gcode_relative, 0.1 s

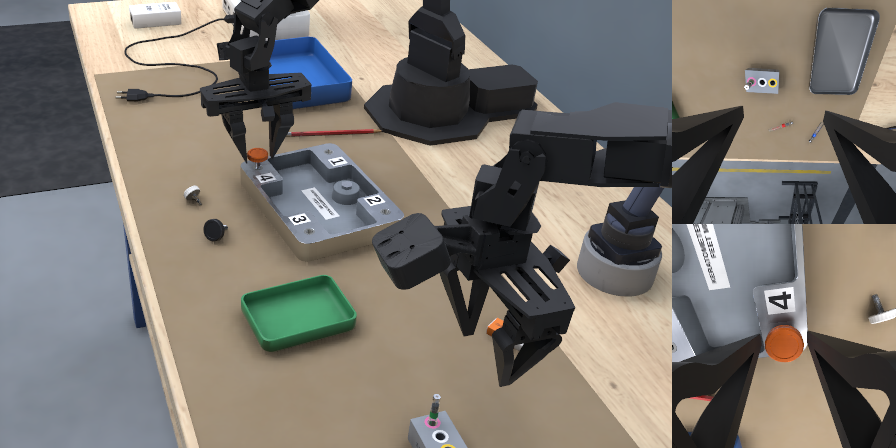R 402 -327 910, -1 0 -100, 100 7 -1, 38. L 354 245 1032, 4 3 -100, -1 100 3, 66. Camera 686 709 1552, -30 -76 -58, -94 33 5

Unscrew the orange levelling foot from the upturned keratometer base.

T1 G91 G1 X0.0 Y0.0 Z0.0 A-0.1 B0.0 C-12.8 S37.7
